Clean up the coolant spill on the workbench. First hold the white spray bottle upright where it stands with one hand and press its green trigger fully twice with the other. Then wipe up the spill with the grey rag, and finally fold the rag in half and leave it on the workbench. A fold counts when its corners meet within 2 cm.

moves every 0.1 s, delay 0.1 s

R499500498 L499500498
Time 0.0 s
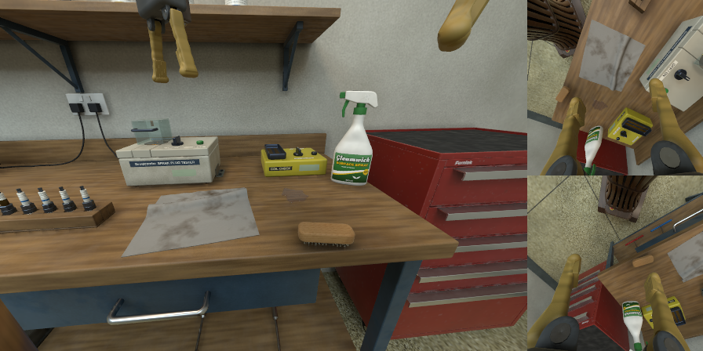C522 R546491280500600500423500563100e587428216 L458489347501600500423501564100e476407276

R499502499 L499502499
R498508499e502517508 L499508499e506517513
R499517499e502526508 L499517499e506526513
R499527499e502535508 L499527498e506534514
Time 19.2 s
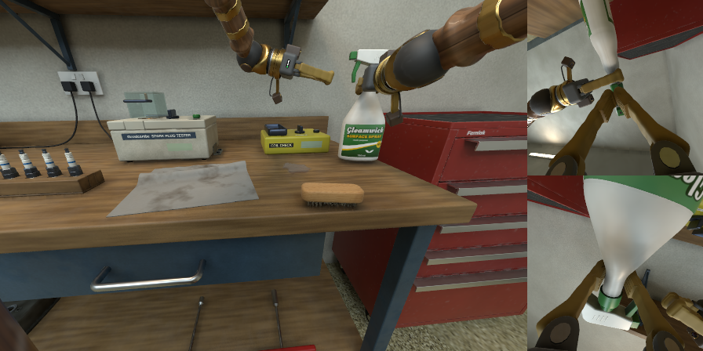C522 R568492384515511598401500515023e562469253 L545486383596526487513500599000e468441320

hold
hold
hold
hold
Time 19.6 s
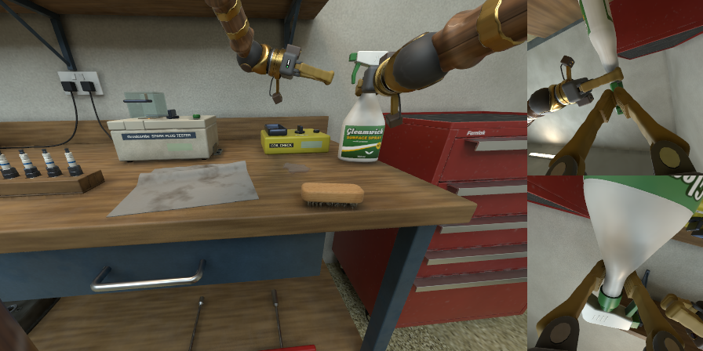C522 R568492384515511598401500515023e562470253 L545486383596526487513500599000e468441320

R499498490
hold
hold
hold
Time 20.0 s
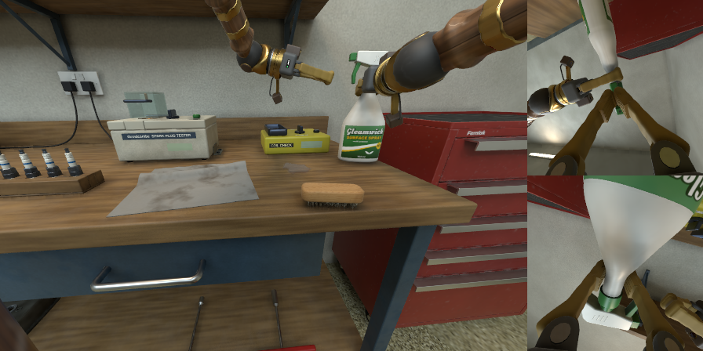C522 R568492384515511598401500515023e562469253 L544486383596526487513500599000e468441320

hold
R500499491500500500528 L500499496
L502499495
R499502491 L506500494500501500500
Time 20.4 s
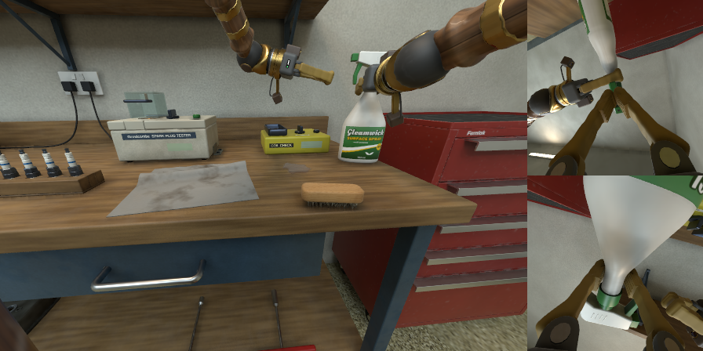C522 R569491384515510598401500515034e562469253 L545486383596526487513500599000e468441320

R498504493 L509502494
R497507493 L511503494500501500500
R497510493 L511502494
R498512492 L510501494
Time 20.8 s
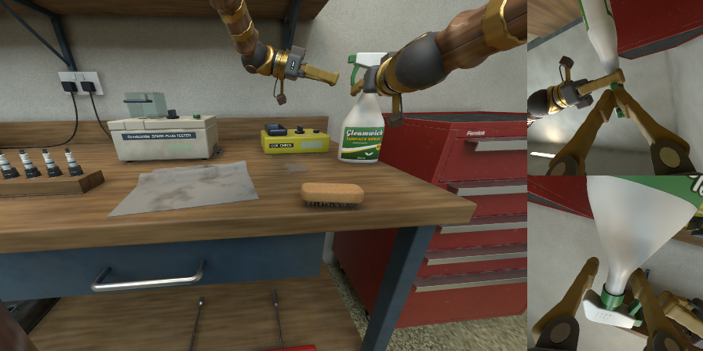C522 R569493384515511598401500515051e563469253 L548486382596526486514500599000e470442320

R499512493 L507501495
R499508493 L504501496
hold
R498501492
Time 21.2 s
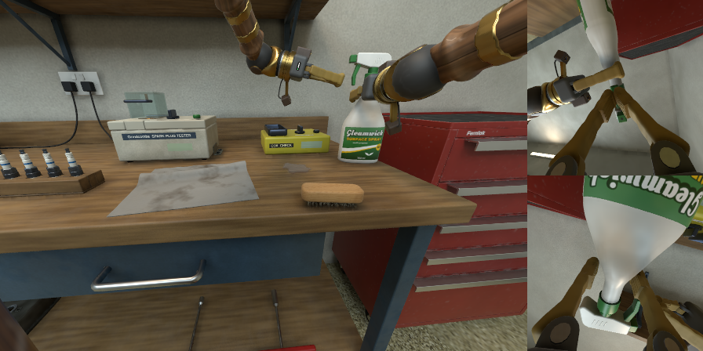C522 R569496384515511598401500515052e563472253 L551487382596526486514500599000e471443320

hold
hold
hold
hold
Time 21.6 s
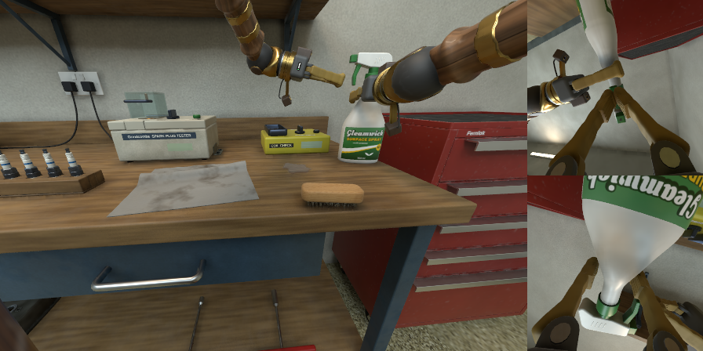C522 R568497384515511598401500515052e563472253 L551487382596526486514500599000e471443320

hold
R499499493
hold
hold
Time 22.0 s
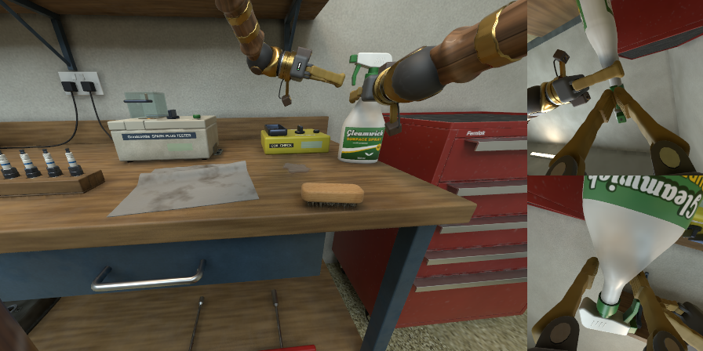C522 R569496384515511598401500515052e563472253 L551487382596526486514500599000e471443320

hold
R498500493501500499468 L500499497500501500500
L502500496
L504500495
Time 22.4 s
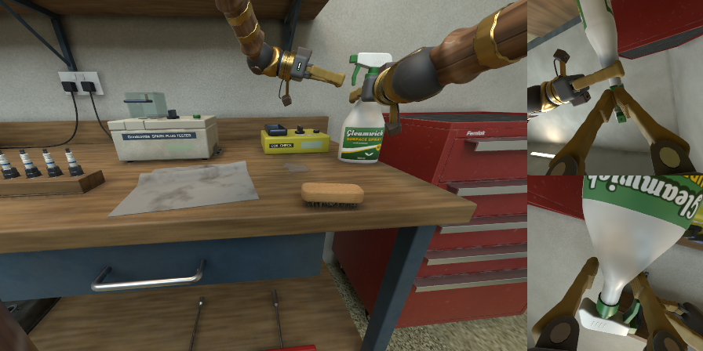C522 R569497384515511598401500515052e562473253 L551487382595526485515500599000e472444320

L504500495
L505499495
L505499496
R498502492501500500500 L507499496
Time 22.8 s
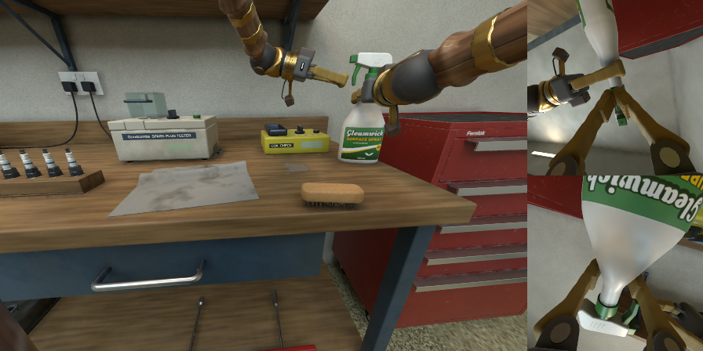C522 R569497384515510598401501515039e562473253 L554487381595526485515500599000e473444320

R498505492e490528503 L509499495
R496506492e491530503 L512499494
R493507493e488530503 L514499494
R488507494e486532503 L516500494
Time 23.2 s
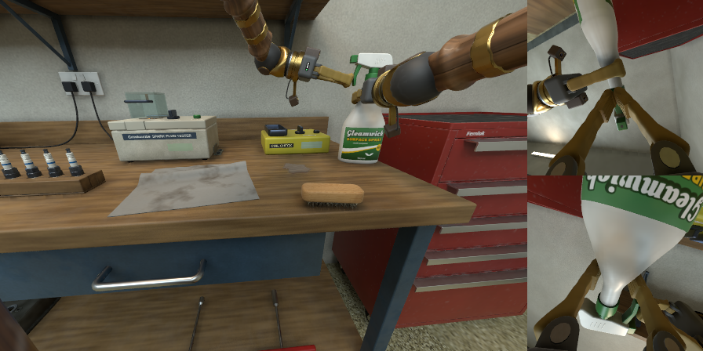C522 R569497384516509598401500516038e564477253 L557487381595526485515500599000e475445320

R485507494e485534505 L518500493
Re484531505
L510498493
R483508494
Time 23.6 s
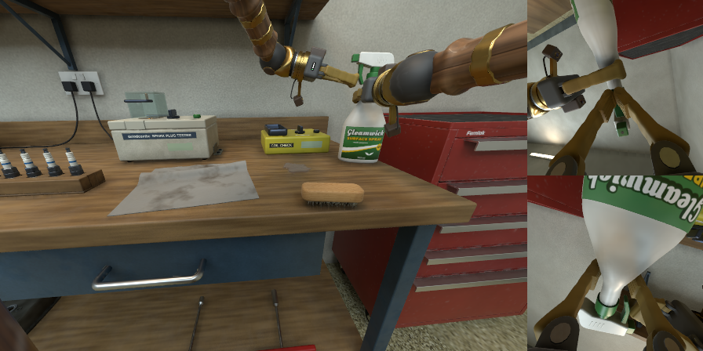C522 R570496384517508598401500517038e565483253 L560487381595526486515500599000e476446320

hold
hold
hold
R487508494 L499499496
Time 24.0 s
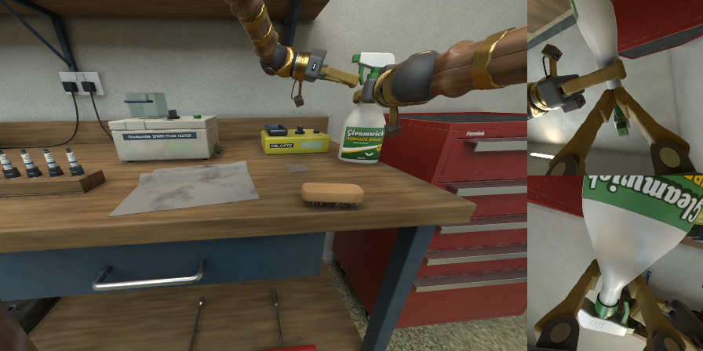C522 R570496384517508598401500517038e565483253 L560487381595526486515500599000e476446320

R491508493 L491499497
R494508493 L484499499
R496508493 L481499500
L485500499
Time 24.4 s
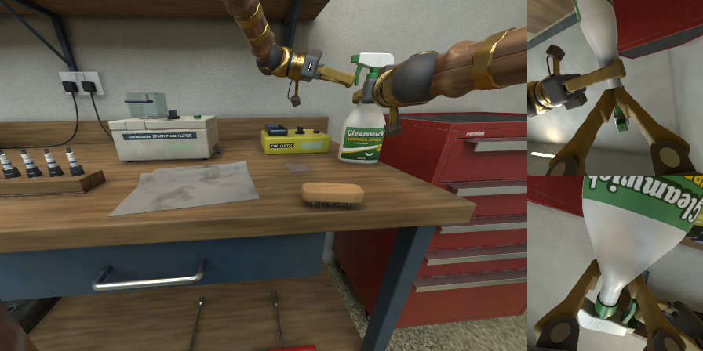C522 R569497384516508598401501516038e565483253 L556487381596526485515500599000e475445320

L491500499
L499500498
L507500497
R496507493 L513501496
